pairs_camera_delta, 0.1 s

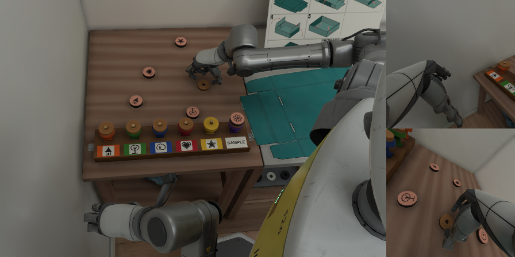R 37 -160 1172, 0 54 84, -94 -29 18, 31, tips 14 18 123, 16 84 125, 7 47 80, -11 44 71. L -164 191 795, -10 18 98, 99 1 10, 104, tips 9 10 133, 25 -112 135, 6 -113 135, -11 -113 131. Base. Camera 1718, 7 -51 -86

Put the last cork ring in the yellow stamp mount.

R: position x=-1 y=+4 z=+6 grip=+1 thumb thumb_x=+0 thumb_y=-1 thumb_z=+0 index index_x=+0 index_y=+0 index_z=+0 middle middle_x=+0 middle_y=+0 middle_z=+0 ring ring_x=+0 ring_y=+0 ring_z=-1 | L: position x=+0 y=+0 z=+0
